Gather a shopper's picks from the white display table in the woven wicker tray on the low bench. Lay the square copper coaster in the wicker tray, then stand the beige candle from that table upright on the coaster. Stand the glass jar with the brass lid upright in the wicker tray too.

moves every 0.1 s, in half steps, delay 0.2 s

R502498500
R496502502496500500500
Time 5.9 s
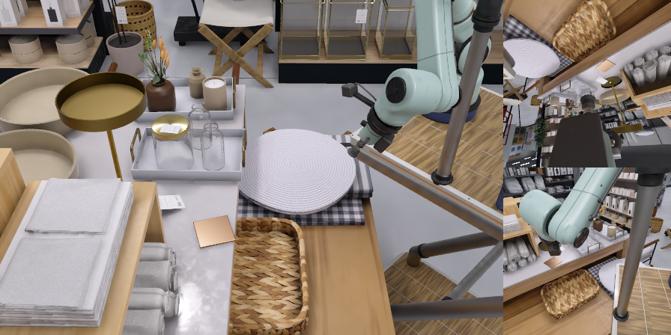C541 R553687474457588519457498410040e591590542

R486510503492502498500
R472518505484506495500
R458526508476506493500
R448532510470506491500
R443536512468508491500
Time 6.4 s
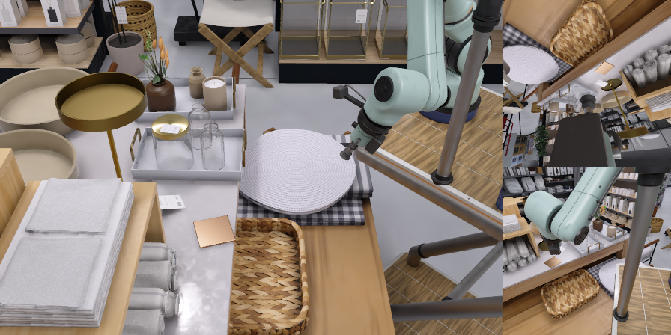C541 R546691475460591510454490412040e588590545

R439538513466508493500
R435540513466508493500
R429544513466510493500
R423548515468512495500
R419550517472512497500
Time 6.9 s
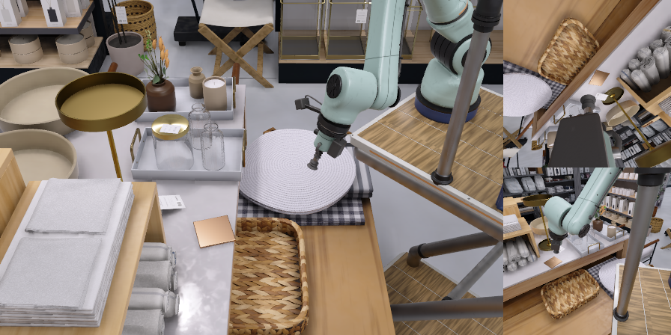C541 R528703479468593484445468423040e578594551

R417550517478512499500
R417552517484512499500
R417552515490514500500
R417552517494516500500
R417550515496514502500
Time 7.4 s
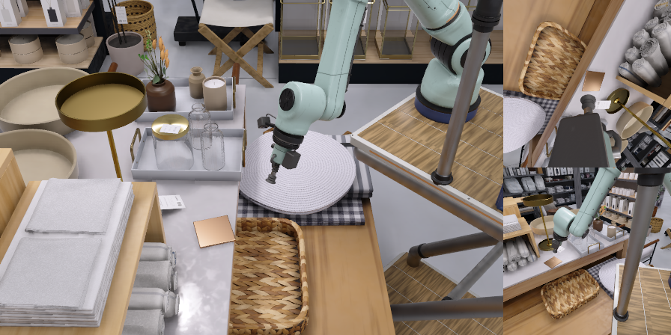C541 R505718483467590471436456437040e564606551

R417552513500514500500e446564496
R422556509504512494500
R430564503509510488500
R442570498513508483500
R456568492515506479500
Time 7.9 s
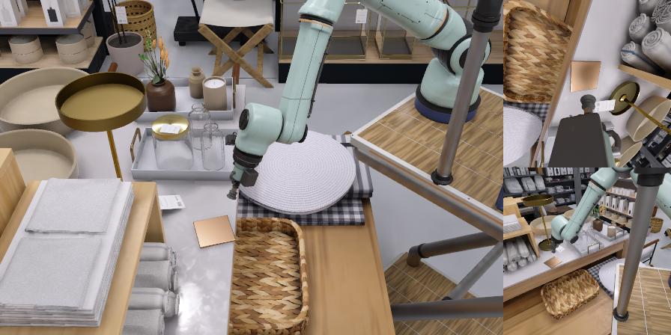C541 R483734486468592477427461444040e548626551

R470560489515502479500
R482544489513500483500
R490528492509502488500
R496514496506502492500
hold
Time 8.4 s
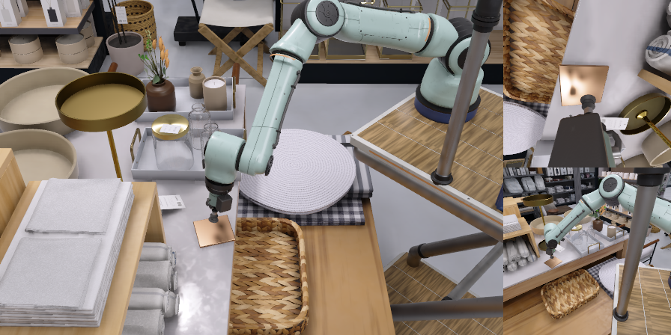C541 R475749484485598489420481443040e538650549

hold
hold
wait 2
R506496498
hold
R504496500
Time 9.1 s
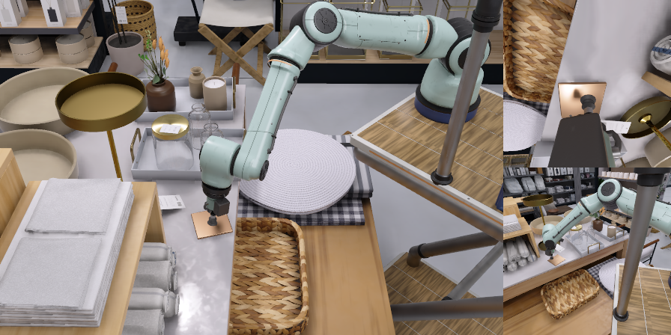C541 R475750484486599491419483443040e537651548

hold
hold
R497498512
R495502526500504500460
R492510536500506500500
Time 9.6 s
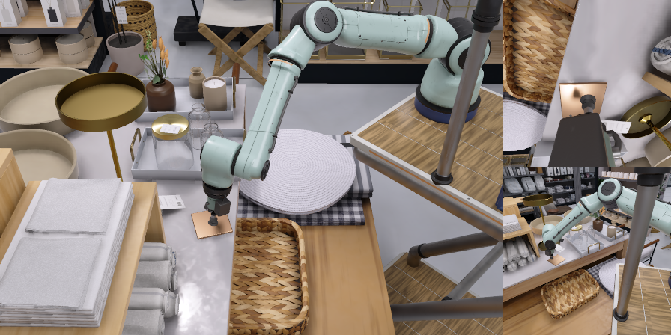C541 R475749485486599491419483443040e537651549

R492518536500506502500
R497526524
R500528510
R502524502
R502518500
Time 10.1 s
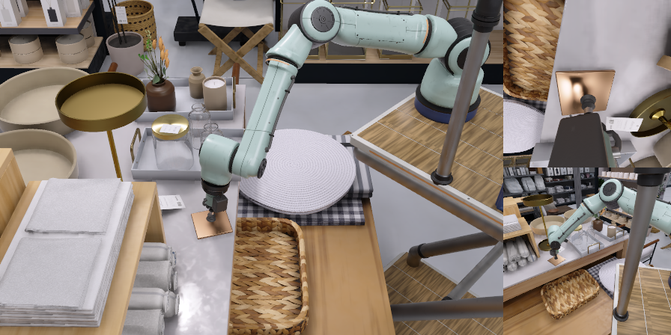C541 R473755492485598491417483446000e536653552

R502508500
R504504500
hold
hold
R502492498
R502480498
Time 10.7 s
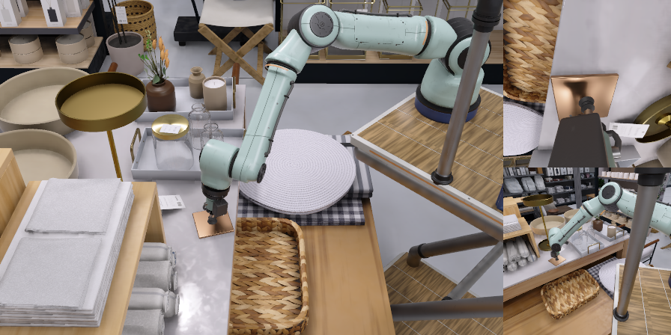C541 R473758492486599491417483446000e536655551

R500468500e501484512
R500464500
R502470500
R502476498
R500486500
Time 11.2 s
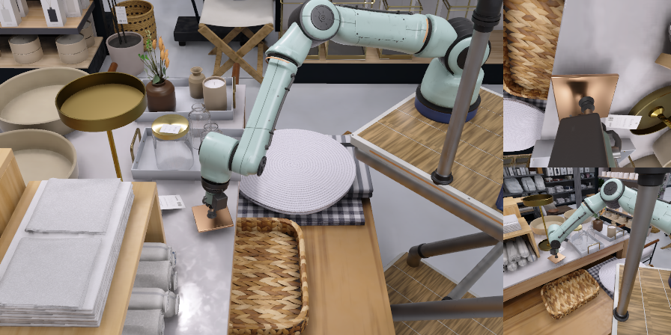C541 R473751492485599491417483446000e537650553

hold
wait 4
R500500500
hold
hold
hold
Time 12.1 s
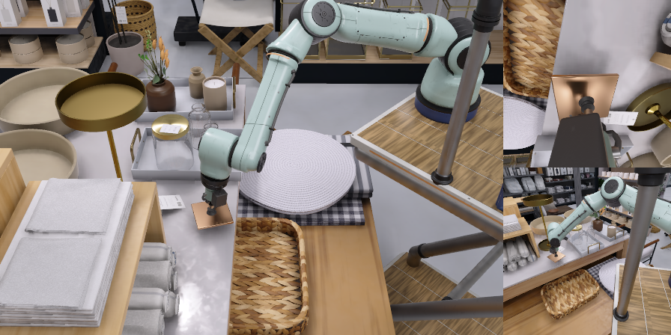C541 R473750492485599491417483446000e537650554

R520496505
R540494510500498500500
R563492515500496500500
R583490520500496500500
R597488526500494498500
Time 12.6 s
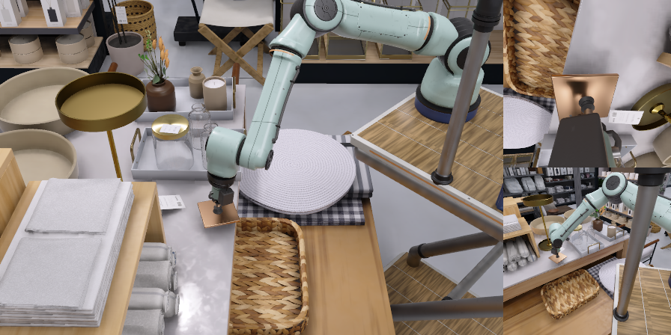C541 R481749494485599491418483445000e539643555

R601490528500494498500
R601500528500494498500
R599512530500494498500e533450485
R581538535e523474469
R561564535e510502452
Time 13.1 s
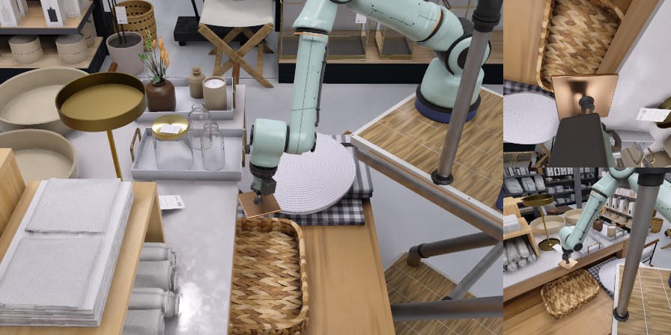C541 R507749501487599490421484441000e548625554

R533584531502500498500e483540471
R513596531502504498500
R497600528500506500500
R493600526498506500500
R489598524
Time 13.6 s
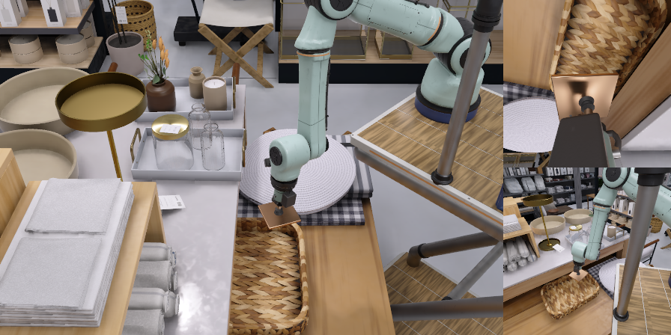C541 R515772510488599492420486442000e541638552

R489598522500504500500
R487602519500506500500
R487600515500506502500
R486594509e488596505
R486586503500502502500e496584492
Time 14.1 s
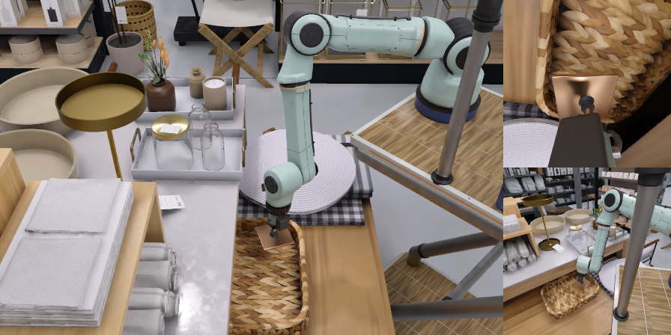C541 R512801516489599493417486446000e532667562

R490566500e498568494
R494546500e500550500
R498532500e502536500
R500524500e502528500
R500514500e500516502
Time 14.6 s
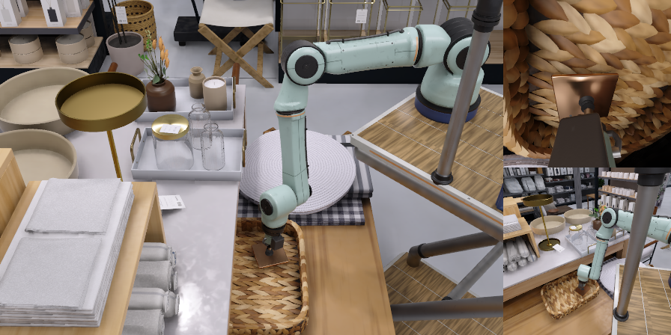C541 R510818517488599493416486447000e532683560

Re500508502
hold
hold
R500504500500502500530
hold
hold
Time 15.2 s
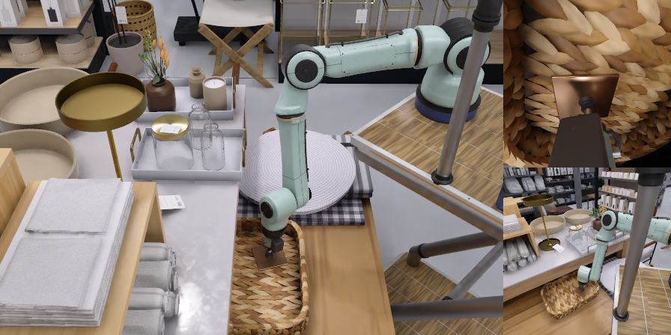C541 R510819516488599492417486447000e532685560

hold
hold
hold
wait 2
R502480500498500504500
R502458502494500510500
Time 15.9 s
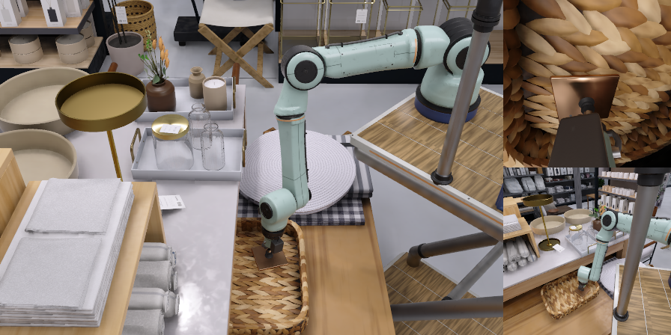C541 R509820516488599493416486447040e532685560

R502434508489502516500
R501414516487504519500
R501406532489508518500
R502408550491514514500
R503414566492520508500
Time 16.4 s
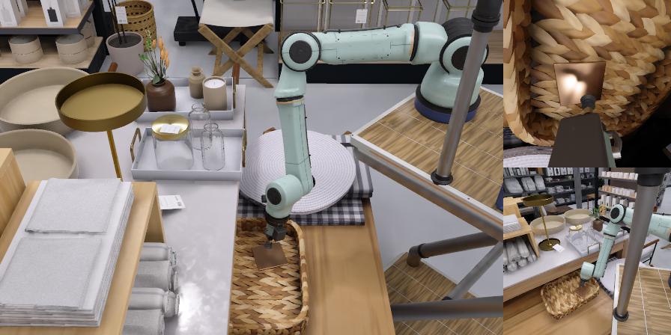C541 R510804519476596486417472451040e531678584

R503422576494522504500
R503426580496522502500
R503426580496524502500e531432571
R503426580496524502500
R503426578496524502500
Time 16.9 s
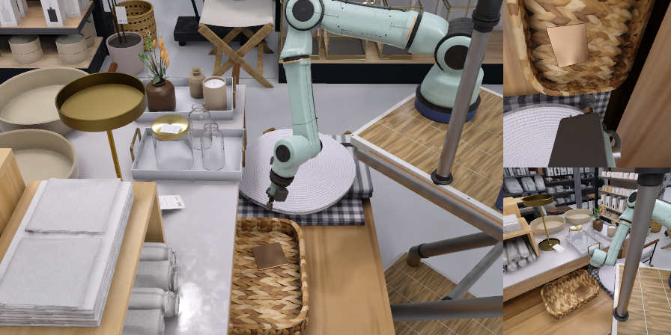C541 R510782539467593486412464470040e538661608

R503426578496524502500
R503426578496524502500
R503426578496526502500
R501426578498526502500
R497428580498526504500
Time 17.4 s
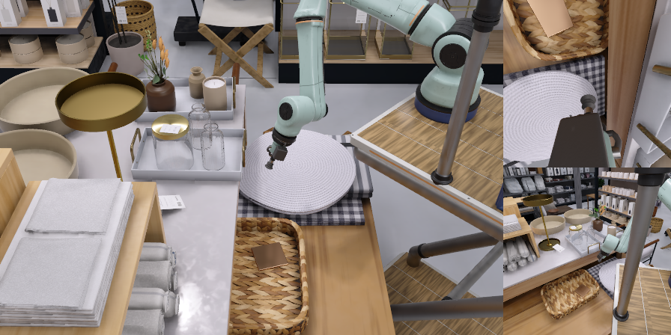C541 R510762561463592490408462492040e552643625

R491430578498526504500
R485432579498524502500e558424510
R475434579498522502500
R465436579498522500500
R457440578500520500500
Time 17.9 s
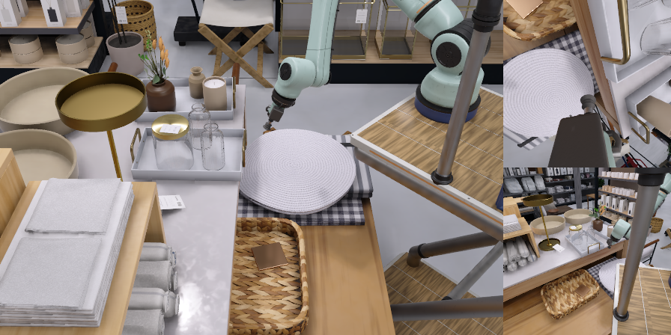C541 R507743583459591497410460515040e568623631

R449446576500518500500
R443452574500516500500
R439452571500516498500e489456423
R439454569500514498500e476460401
R450466548502508498500e477482431
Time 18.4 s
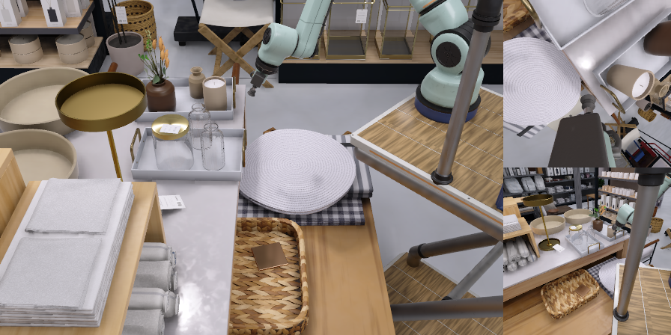C541 R494729604459591504414460531040e572609619

R467484529502504496500e485506487
R477494519500504492500
R477494517498504490500
R477496515498504490500
R471500517499502486500
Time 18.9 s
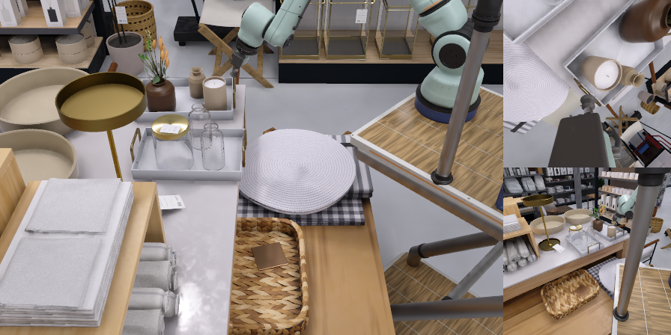C541 R482723615464593506414464537040e568610616

R463508514499502478500
R467512513497502476500
R478510505497500482500
R490504502498500490500
hold
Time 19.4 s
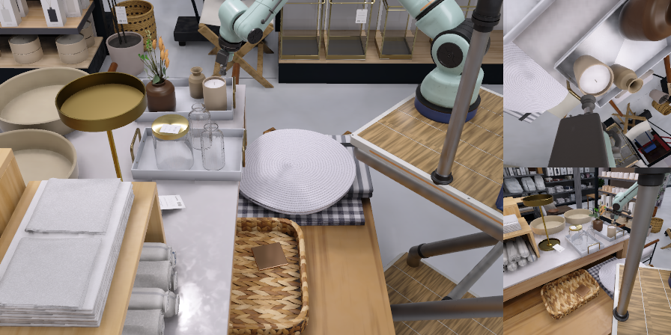C541 R474725619480598504410480539040e562624625

hold
hold
hold
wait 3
R500512498500500500460
R498524500
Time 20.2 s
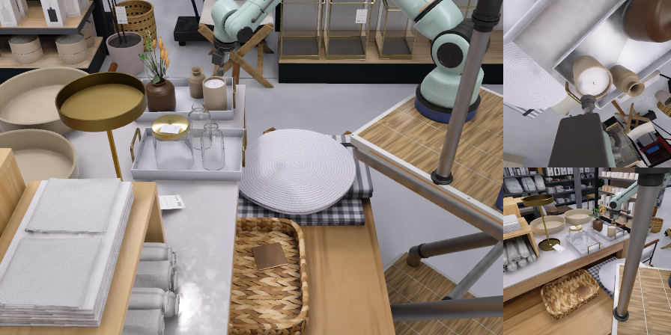C541 R473725619483598503410483539040e562625625

R496530500
R498528500
R500524500
R502518500
R502510500
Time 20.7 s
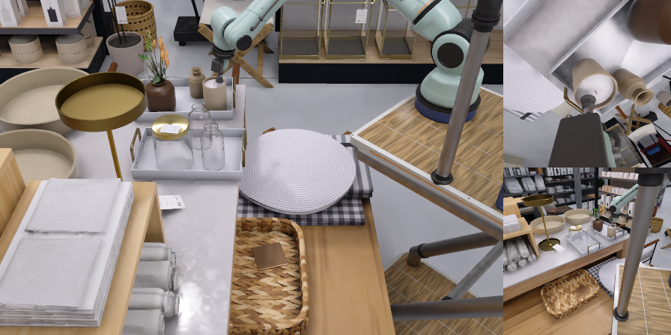C541 R472733620483599503410483539000e559630625

hold
hold
R502492500
R502476500
R500452498
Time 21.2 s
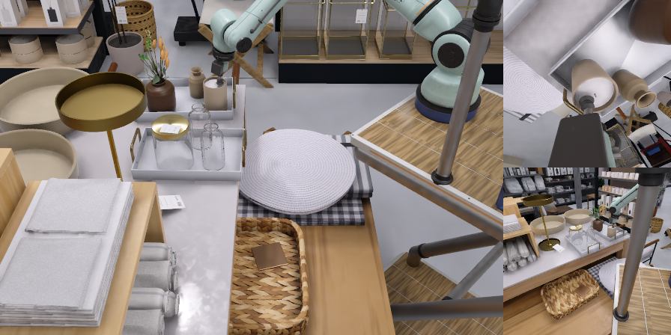C541 R472733620484599503410484539000e558630625

R502434498
R502428498
R502436500
R500452498
R500466498e512490505
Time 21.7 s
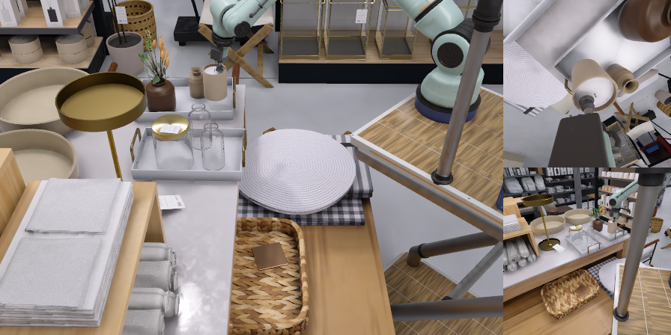C541 R472719620483599503410483539000e563623624

R502482498
R502492500
hold
hold
R502478496
R508458494
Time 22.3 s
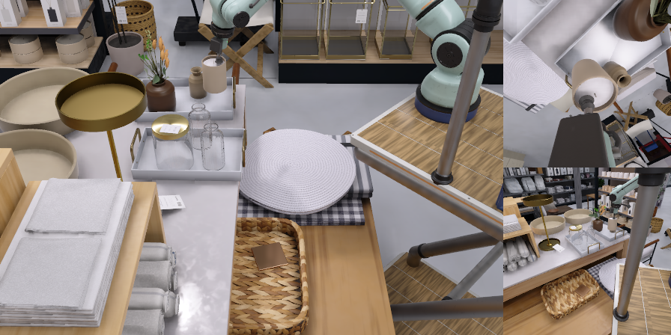C541 R472715620483599503410483539000e564621625

R527446487
R549450478500498502500
R574468465500496502500
R590490456500494500500
R596502452500494500500
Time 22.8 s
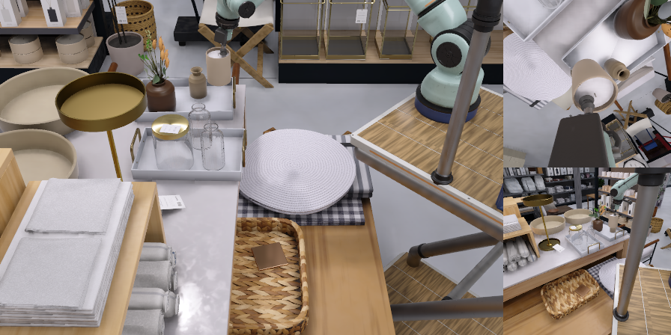C541 R480705616483598503409483538000e574610622

R596510450500492500500
R590520444500490500500e535460473
R581530437500488500500
R569542433500486500500
R555552428500486500500
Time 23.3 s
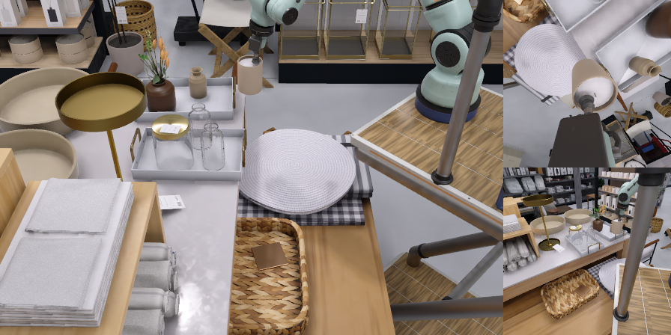C541 R504709602483598502407483531000e584597614

R537562426500484500500
R521570427500482500500
R509576428500482500500e432532455
R501578428500484500500e430544461
R499578428500484500500e429554477
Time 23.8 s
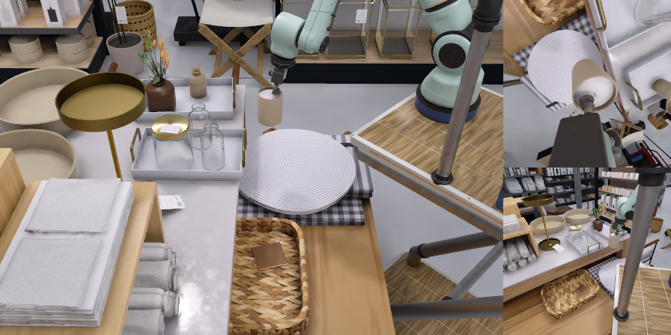C541 R515726583483599499403483517000e573600602

R497574428500482500500
R497570426500482502500
R497568422500482502500
R497564418500482502500
R498560412500480502500
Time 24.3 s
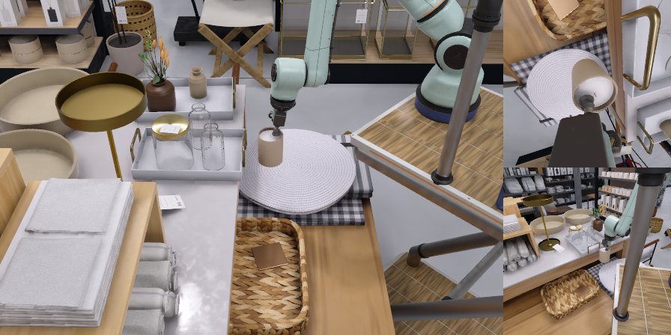C541 R515748563484599497401484501000e554618599

R498554410500480500500
R498552408500480500500
R500548406498480502500
R500548408498482502500
R500556414500484500500
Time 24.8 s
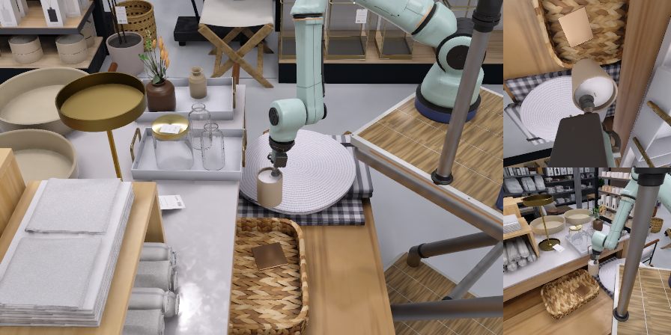C541 R514765538485599494403484482000e540637588

R501566424500484500500
R502576446500488502500
R501578468500494502500
R501566486
R500546496
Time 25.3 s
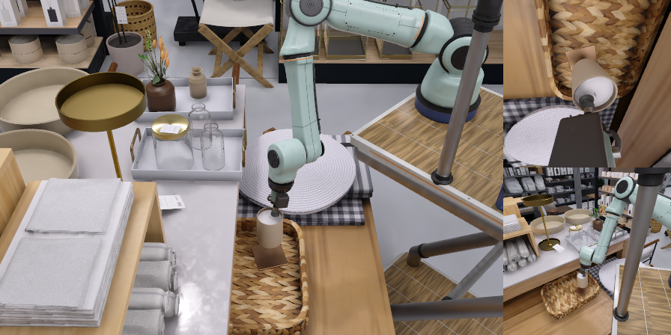C541 R514784519486599492406484469000e533659575

R502532500
R502522500
R502512500
hold
hold
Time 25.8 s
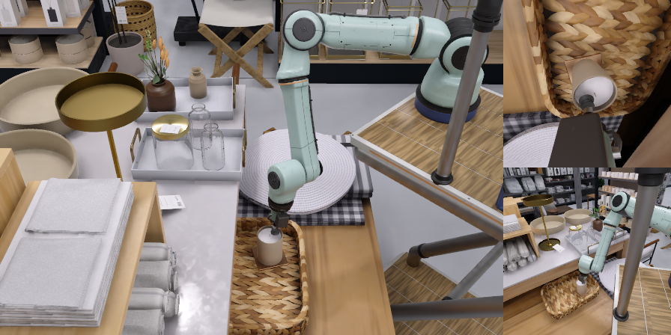C541 R514794517486599492406484468000e531667575

R500508500500500500530
hold
hold
hold
R502502502
hold
